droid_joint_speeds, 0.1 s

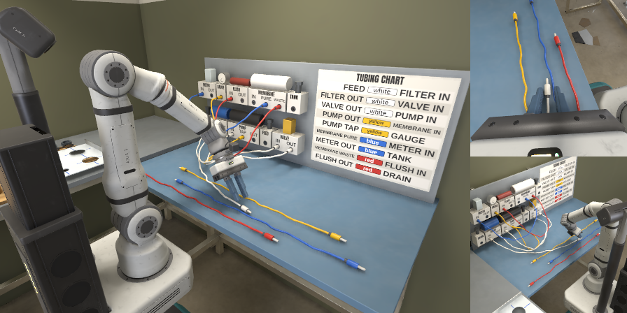R joints 4 -6 138 -43 59 122, 338 -153 52, -9 -58 -81, -99 16 -1, 22. Torso joints 281. Camera -255 -664 531, 68 61 -40, 66 -75 -2

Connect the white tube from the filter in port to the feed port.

[0.01, 0.02, 0.03, -0.03, -0.04, 0.03, 0.80, 0.000]
